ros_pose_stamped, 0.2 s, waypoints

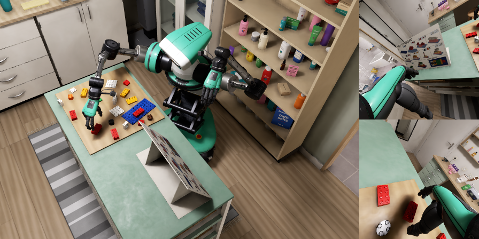R 698 -247 82, -1 -1 -100, 100 8 -1, 86, tips 15 -3 124, 24 97 126, 7 97 125, -10 40 66, -21 39 60. L 427 280 281, 1 0 -100, -100 0 -1, 96, tips 15 12 123, 21 -106 124, 4 -106 125, -13 -107 122, -28 -104 102. Base. Camera 1468 599 1412, -57 -26 -78, -43 90 1
right_pose: {position: {x: 0.6979, y: -0.2469, z: 0.0821}, orientation: {x: -0.676, y: -0.737, z: 0.006, w: 0.002}}
right_gripper: {position: 0.0855}
right_thumb: {thumb_x: 0.0150, thumb_y: -0.0032, thumb_z: 0.1242}
right_index: {index_x: 0.0237, index_y: 0.0973, index_z: 0.1255}
right_middle: {middle_x: 0.0065, middle_y: 0.0973, middle_z: 0.1251}
right_ring: {ring_x: -0.0099, ring_y: 0.0399, ring_z: 0.0661}
right_little: {little_x: -0.0213, little_y: 0.0388, little_z: 0.0596}
left_pose: {position: {x: 0.4266, y: 0.2805, z: 0.2807}, orientation: {x: -0.708, y: 0.706, z: -0.001, w: 0.004}}
left_gripper: {position: 0.0960}
left_thumb: {thumb_x: 0.0151, thumb_y: 0.0121, thumb_z: 0.1230}
left_index: {index_x: 0.0211, index_y: -0.1057, index_z: 0.1242}
left_middle: {middle_x: 0.0040, middle_y: -0.1062, middle_z: 0.1253}
left_ring: {ring_x: -0.0125, ring_y: -0.1069, ring_z: 0.1215}
left_little: {little_x: -0.0281, little_y: -0.1044, little_z: 0.1022}
base: {forward: 0.0000, left: 0.0000, turn_left: 0.000}

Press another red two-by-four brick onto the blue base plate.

right_pose: {position: {x: 0.7055, y: -0.2513, z: 0.0691}, orientation: {x: -0.672, y: -0.741, z: 0.001, w: -0.001}}
right_gripper: {position: 0.0859}
right_thumb: {thumb_x: 0.0150, thumb_y: -0.0033, thumb_z: 0.1242}
right_index: {index_x: 0.0236, index_y: 0.0969, index_z: 0.1256}
right_middle: {middle_x: 0.0065, middle_y: 0.0969, middle_z: 0.1253}
right_ring: {ring_x: -0.0099, ring_y: 0.0400, ring_z: 0.0657}
right_little: {little_x: -0.0205, little_y: 0.0389, little_z: 0.0589}
left_pose: {position: {x: 0.4263, y: 0.2807, z: 0.2807}, orientation: {x: -0.708, y: 0.706, z: -0.001, w: 0.003}}
left_thumb: {thumb_x: 0.0151, thumb_y: 0.0120, thumb_z: 0.1231}
